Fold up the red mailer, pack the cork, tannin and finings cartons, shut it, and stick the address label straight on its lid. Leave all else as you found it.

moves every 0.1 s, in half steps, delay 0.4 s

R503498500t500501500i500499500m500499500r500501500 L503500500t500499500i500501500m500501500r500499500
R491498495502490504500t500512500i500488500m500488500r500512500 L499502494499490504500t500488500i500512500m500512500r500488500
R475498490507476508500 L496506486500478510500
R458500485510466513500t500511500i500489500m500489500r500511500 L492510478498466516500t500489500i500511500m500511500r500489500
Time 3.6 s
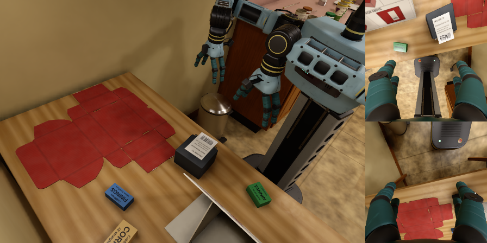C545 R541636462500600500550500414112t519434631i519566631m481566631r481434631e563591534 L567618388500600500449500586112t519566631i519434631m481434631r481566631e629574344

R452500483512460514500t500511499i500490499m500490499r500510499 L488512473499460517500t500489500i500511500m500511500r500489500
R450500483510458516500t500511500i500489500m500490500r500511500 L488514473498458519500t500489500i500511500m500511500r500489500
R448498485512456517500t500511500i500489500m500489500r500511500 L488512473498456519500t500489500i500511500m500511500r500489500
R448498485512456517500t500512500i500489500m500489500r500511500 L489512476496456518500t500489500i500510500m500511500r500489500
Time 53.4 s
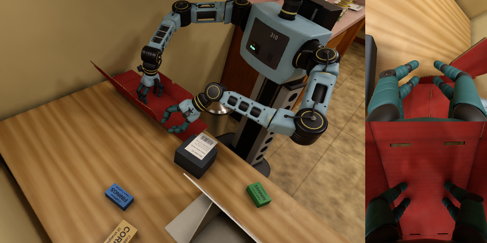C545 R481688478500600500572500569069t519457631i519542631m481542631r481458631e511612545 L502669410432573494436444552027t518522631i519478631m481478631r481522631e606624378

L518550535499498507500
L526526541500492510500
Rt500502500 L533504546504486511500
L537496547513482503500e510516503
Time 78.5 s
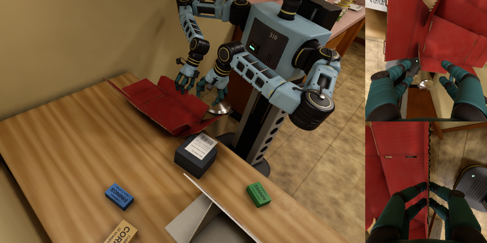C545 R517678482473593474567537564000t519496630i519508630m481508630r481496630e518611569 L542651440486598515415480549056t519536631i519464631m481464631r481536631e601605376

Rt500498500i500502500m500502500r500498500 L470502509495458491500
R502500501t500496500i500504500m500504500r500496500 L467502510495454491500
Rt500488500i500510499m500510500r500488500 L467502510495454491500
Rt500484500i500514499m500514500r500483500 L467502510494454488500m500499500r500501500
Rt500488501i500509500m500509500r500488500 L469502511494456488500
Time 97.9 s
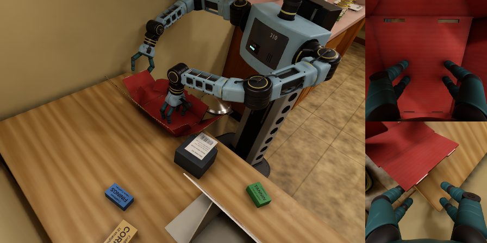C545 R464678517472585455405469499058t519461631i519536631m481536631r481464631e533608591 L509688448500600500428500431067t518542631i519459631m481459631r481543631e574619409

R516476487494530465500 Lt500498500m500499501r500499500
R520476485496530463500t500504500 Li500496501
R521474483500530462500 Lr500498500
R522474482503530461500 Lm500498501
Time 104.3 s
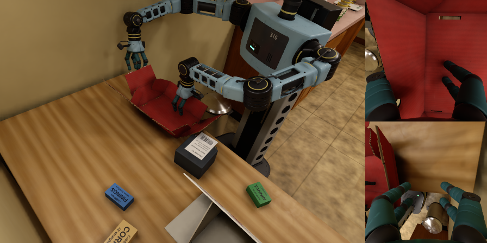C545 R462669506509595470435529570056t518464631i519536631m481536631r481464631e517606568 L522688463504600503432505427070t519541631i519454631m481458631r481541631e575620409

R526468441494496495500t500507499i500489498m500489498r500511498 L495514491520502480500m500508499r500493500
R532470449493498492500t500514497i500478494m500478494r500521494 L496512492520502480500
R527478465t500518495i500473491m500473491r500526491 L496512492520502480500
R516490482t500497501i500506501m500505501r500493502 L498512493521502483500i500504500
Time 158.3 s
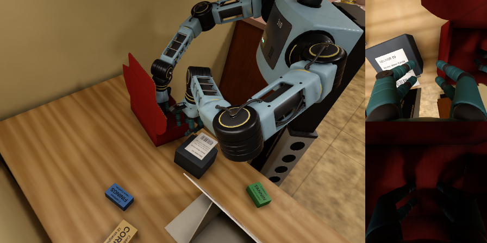C545 R491688451496600498448500585038t519473631i519527631m481528630r481474630e533599508 L521662406497600499447499585037t519526631i519473631m481473631r481527631e537590334

Rm500499502 L494498472513492506500
Rr500498502 L488498444527486508500
L484498424537482511500
L483498418539480513500
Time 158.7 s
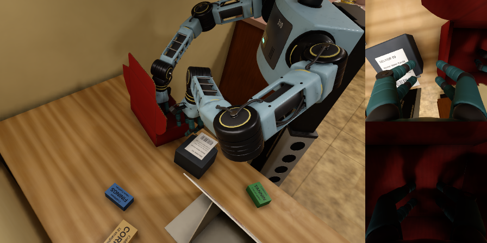C545 R491688451496600498448500585038t519473631i519527631m481528630r481474630e533599507 L521663406497600499447499585037t519526631i519473631m481473631r481527631e537590334

L483498418540478514500
L478498419539478513500
Rr500497502 L455498421530484511500
Rm500498501 L430498427518490506500
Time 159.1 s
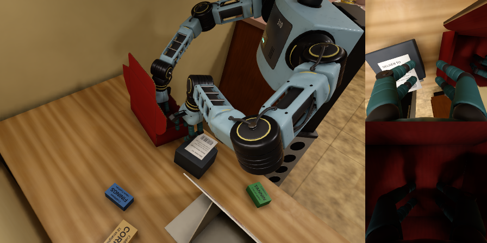C545 R491688451496600498448500585038t519473631i519527631m481527631r481473631e533599507 L519662399492599511442486580037t519527631i519473631m481473631r481527631e547588323

L407498440
L401498458
Rm500498500r500496501 L415498502
L444500542500498503500
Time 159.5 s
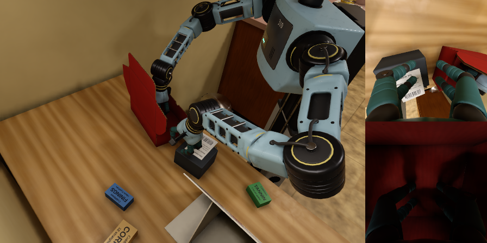C545 R491688451496600498448499585038t519473631i519527631m481528631r481474631e533599507 L515662385483593532434465567037t519527631i519473631m481473631r481527631e566582310

L489500563501492508500
L529502561502484517500
Rr500496502 L554504558504476524500
L557504560506472528500e514516498
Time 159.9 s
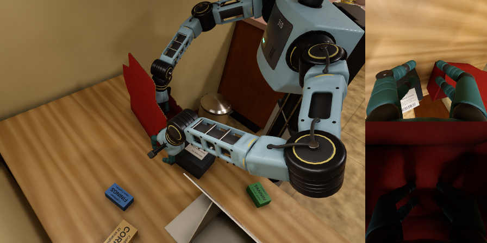C545 R491688451496600498448499585038t519473631i519527631m481527632r481474631e533599507 L499662376481592535434462564037t519527631i519473631m481473631r481527631e563583312

L548502571504470524500e491526511
L532498582502470517500
L510496587501468508500r500502501
L491496582500470503500
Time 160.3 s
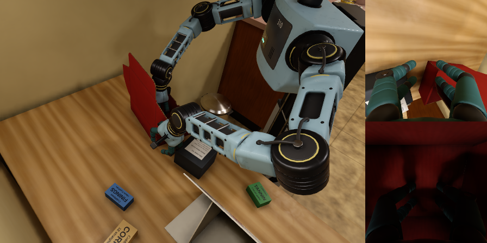C545 R491688451496600498448500585038t519473631i519527631m481527631r481473631e533599507 L500662386471590533432456559037t519527631i519473631m481473631r481527631e561585313

Rr500495502 L487498559499480502500r500505501
L491498531499490502500r500506501
Rm500498500r500494502 L499500512r500506501
Rm500498500 Lr500506501
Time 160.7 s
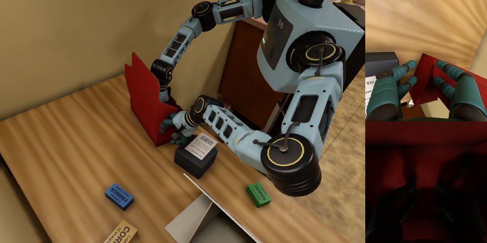C545 R491688451496600498448500585038t519473631i519527631m481528631r481474631e533599508 L506663398456585528428447545037t519527631i519473631m481473631r481524630e557591317

Lr500506501
L500500500r500506501
L509500482500508500500r500506501
L521500460500516500500r500506501
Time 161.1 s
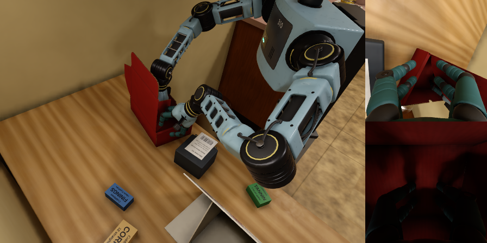C545 R491688451496600498448500585038t519473631i519527631m481527631r481474631e533599507 L504662405452585523424447538037t519527631i519473631m481473631r481525631e551596322

L533502445500522500500
R503510502 L543500442500522497500
R502486501 L551492448497520485500r500502500
R502454501r500494501 L559482455495518471500r500498500
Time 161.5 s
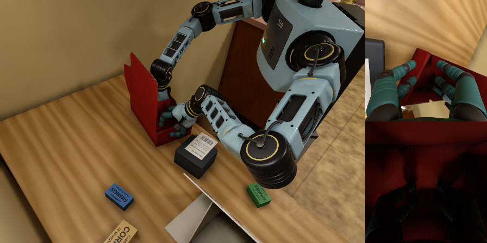C545 R491688451497600498448500585038t519473631i519527631m481527631r481473631e533599508 L505662405453585524425447539037t519527631i519473631m481473631r481527631e552595321

R502412501m500499500 L567476461493518461500r500496499
R502384504m500501500r500502499 L568474465493516461500
R499380517500504500500r500504499 L550482478495512471500
R491392534500510497500r500504499 L526490490
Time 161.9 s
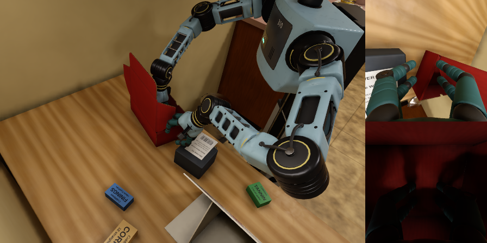C545 R491687451496600498448500585038t519473631i519527631m481526631r481472632e533599508 L511662395458586530429449548037t519527631i519473631m481473631r481531632e562589313

R478422567501522496500m500501500 Lr500499500
R466446595501534496500
R460462616502540494500r500501500
R459468623502544494500
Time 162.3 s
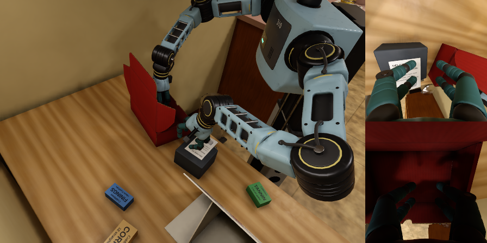C545 R491671452495600497448499586038t519473631i519527631m481526631r481470632e532591515 L523658389479593529425466557037t519527631i519473631m481473631r481528631e568582309

R461470624502544494500
R461472617504540495500
R474482581502528497500
R488490541
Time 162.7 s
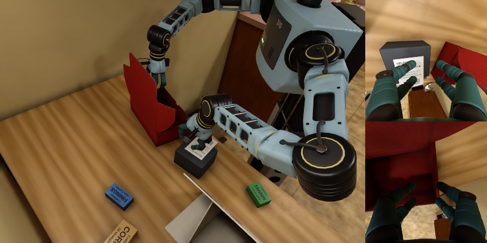C545 R485659466497600498464500593038t519473631i519527631m481527631r481472631e535585524 L523658388482594529425468558037t519527631i519473631m481473631r481527631e568582309

hold
R500498503 L503500500
hold
hold
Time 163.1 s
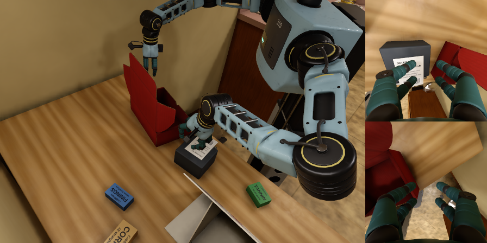C545 R479655485500600500487500599038t519473631i519527631m481527631r481473631e538582531 L523658389482594529425468558037t519527631i519473631m481473631r481527631e568582309

R503500500
hold
R504500501 L503500502
hold
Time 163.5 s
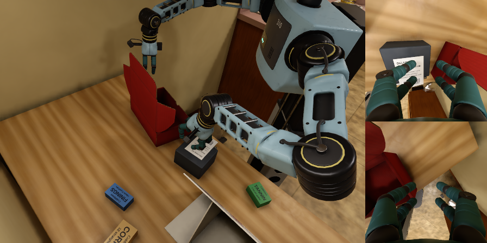C545 R478654487500600500489500599038t519473631i519527631m481527631r481473631e539582531 L523658389482594529425468558037t519527631i519473631m481473631r481527631e568582309

hold
R502500501
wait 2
L475478473500484497500t500512500i500488500m500488500r500512500
L446456445502470494500t500524500i500476500m500476500r500524500
L427440425502458491500t500534500i500466500m500466500r500534500
L422436421502456491500t500526500i500473500m500474500r500526500
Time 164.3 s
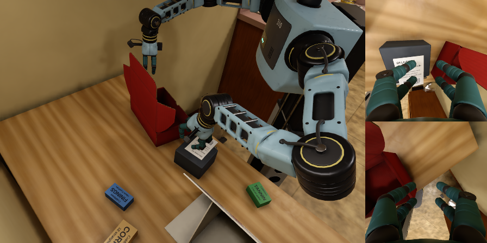C545 R478654487500600500489500599038t519473631i519527631m481527631r481473631e539582531 L524658389482594529425468558037t519527631i519473631m481473631r481527631e568582309

L423436419502456491500i500481499m500481499r500519499
L422436421502456491500t500507499
L422438421502456491500
L425444423502456491500
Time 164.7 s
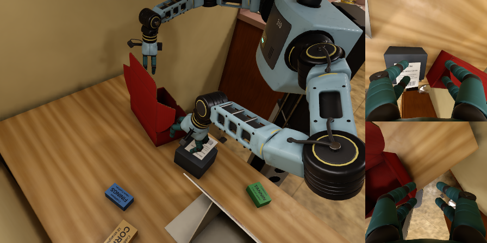C545 R478654487500600500489500599038t519473631i519527631m481527631r481473631e539582531 L516652381481594527416470546080t519549632i519453632m481453632r481547632e571578308

L434460428502456491500
L442476434500456490500
L453496443500456490500
L458512449500456490500
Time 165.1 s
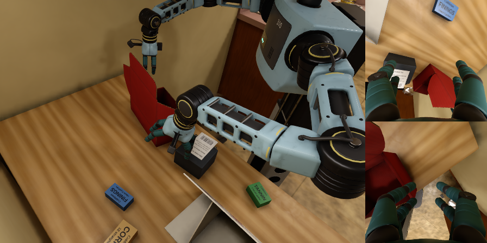C545 R478654487500600500489500599038t519473631i519527631m481527631r481473631e539582531 L502642367480595523406475521112t519566631i519435631m481434631r481566631e573575307

L463522453501454493500e477502507
L466526453501454493500
L467526451501454493500
L468530447500456490500
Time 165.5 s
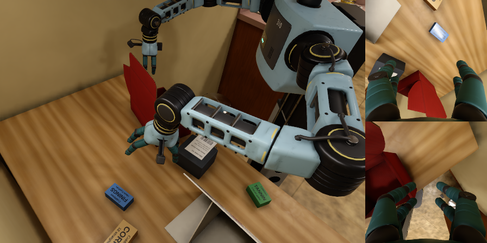C545 R478654487500600500489500599038t519473631i519527631m481527631r481473631e539582531 L491636354481596519402481495112t519566631i519434631m481434631r481566631e569575308

L473536441500456490500
L475542432500456490500
L479550423501456493500
L484556414501456493500
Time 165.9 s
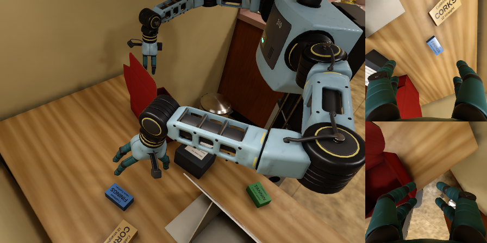C545 R478654487500600500489500599038t519473631i519527631m481527631r481473631e539582531 L484641346481597515406487468112t519566631i519434631m481434631r481566631e566576310

L487558410501454493500
L488560409500454490500
L486560408500454490500
L488558412499458492500
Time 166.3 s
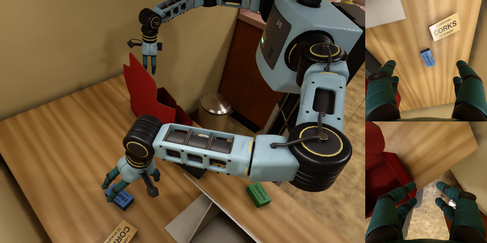C545 R478654487500600500489500599038t519473631i519527631m481527631r481473631e539582531 L479648334484598512417494444112t519566631i519434631m481434631r481566631e562578311

L493540438498472496500
L498518470498486499500
hold
hold
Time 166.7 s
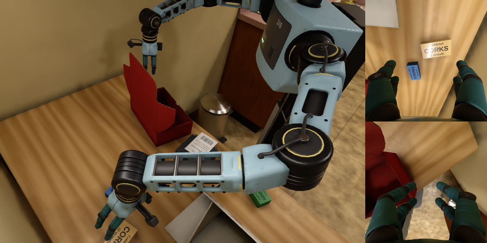C545 R478654487500600500489500599038t519473631i519527631m481527631r481473631e539582531 L477659318488599510436499424112t519566631i519434631m481434631r481566631e557582314

L503498502
L502504501
L500534500500498500500
L497566500
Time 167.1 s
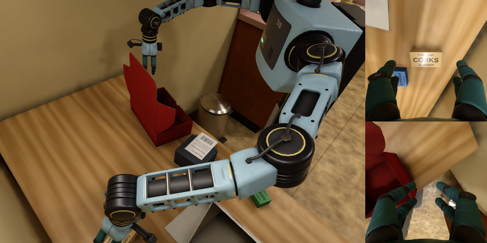C545 R478654487500600500489500599038t519473631i519527631m481527631r481473631e539582531 L476664310489599508446501416112t519566631i519434631m481434631r481566631e554585317

L496580502
L493576505499498502500
L495568506
L495562506
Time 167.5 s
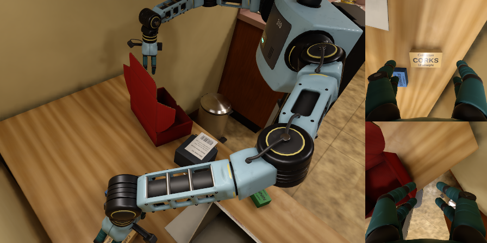C545 R478654487500600500489500599038t519473631i519527631m481527631r481473631e539582531 L475666310489599508446501416112t519566631i519434631m481434631r481566631e553585317

L498542506
hold
L500504503
hold
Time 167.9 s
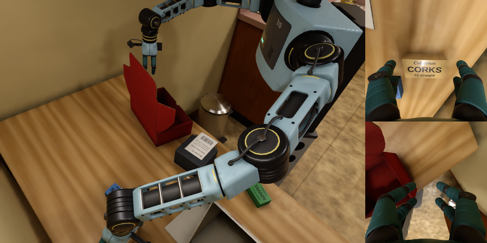C545 R478654487500600500489500599038t519473631i519527631m481527631r481473631e539582531 L474679310489599508447501415112t519566631i519434631m481434631r481566631e548592323

hold
hold
hold
hold
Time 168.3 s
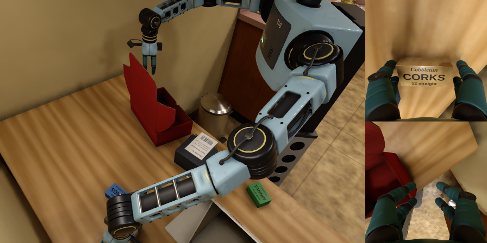C545 R478654487500600500489500599038t519473631i519527631m481527631r481473631e539582531 L473685310488599508447500415112t519566631i519434631m481434631r481566631e545596327

L503496502
L503494502
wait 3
Lt500495500i500506500m500505500r500495500
hold
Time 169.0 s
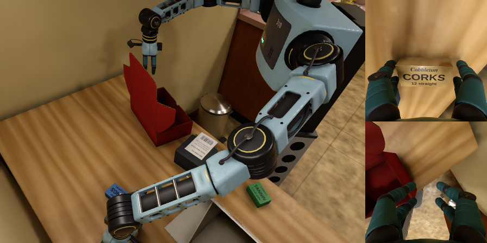C545 R478654487500600500489500599038t519473631i519527631m481527631r481473631e539582531 L473685310488599508447500415112t519566631i519434631m481434631r481566631e546596327

Lt500495500i500505500m500505500r500495500
Lt500495500i500505500m500505500r500495500
Lt500495500i500505500m500505500r500495500
Lt500495500i500505500m500505500r500495500
Lt499500500i500501500m500499500r500496500
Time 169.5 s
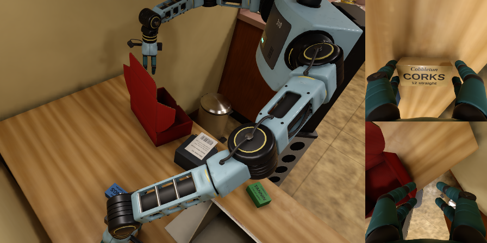C545 R478654487500600500489500599038t519473631i519527631m481527631r481473631e539582531 L473685310488599508447500415108t519562631i519438631m481437631r481563631e546596327

Lt500499500i500501500m500501500r500499500
Lt500495501i500507501m500507501r500495501
Lt500491501i500513502m500513502r500490502
Lt500489501i500517502m500516502r500485502
Lt500490502
L503494502i500516502
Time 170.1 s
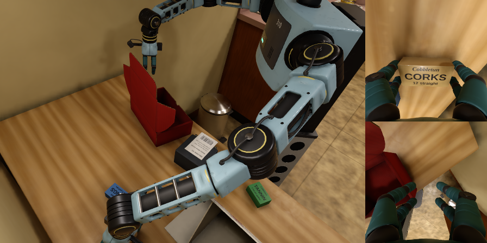C545 R478654487500600500489500599038t519473631i519527631m481527631r481473631e539582531 L473685310488599508447500415098t519557631i519443631m481442631r481556631e546596327

L503476502
L504454501
L504438501
L506436502
L503454502
hold
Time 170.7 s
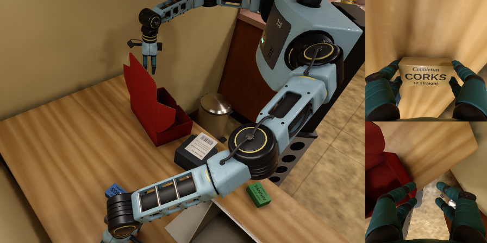C545 R478654487500600500489500599038t519473631i519527631m481527631r481473631e539582531 L473684310488599507447500415095t519556631i519445631m481444631r481555632e546595326

hold
hold
hold
L508484545500504500500e503484490
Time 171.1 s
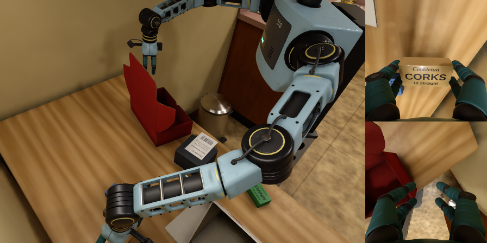C545 R478654487500600500489500599038t519473631i519527631m481527631r481473631e539582531 L474674310488599507447500415095t519556631i519445631m481444631r481555632e550590321

L510472587500508500500
L513464620500510500500
L515464626500510500500
L522466627500512500500
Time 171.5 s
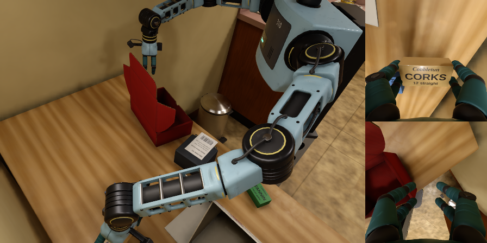C545 R478654487500600500489500599038t519473631i519527631m481527631r481473631e539582531 L473674311488599508447500415095t519556631i519445631m481444631r481555632e550589320

L530466623501512498500
L541470619501510498500
L551472614503510500500
L564476609503510500500
